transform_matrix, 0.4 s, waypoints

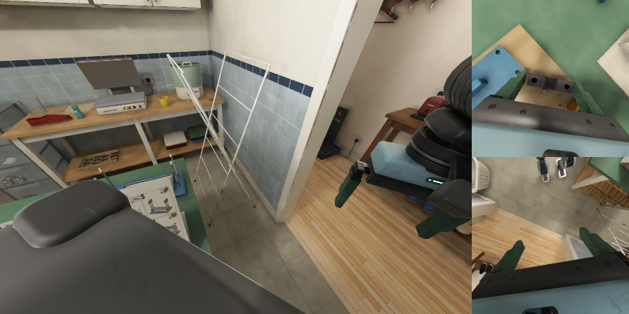R 346 -116 1193, 0 0 -100, 0 100 0, 110. L -66 796 877, 49 -5 -87, -9 -100 1, 92. Base. Head 27 40. Camera 106 39 1440, 68 35 -64, 45 -89 0
right matrix: -1.000 0.001 -0.001 0.346 0.001 1.000 0.001 -0.116 0.001 0.001 -1.000 1.193; gripper: 0.110
left matrix: 0.868 -0.086 0.490 -0.066 -0.070 -0.996 -0.051 0.796 0.492 0.010 -0.870 0.877; gripper: 0.092
base: 0.000 0.000 0.000
head: 0.471 0.697

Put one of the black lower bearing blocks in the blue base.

left matrix: 0.868 -0.082 0.490 -0.067 -0.067 -0.997 -0.049 0.797 0.493 0.010 -0.870 0.881; gripper: 0.070
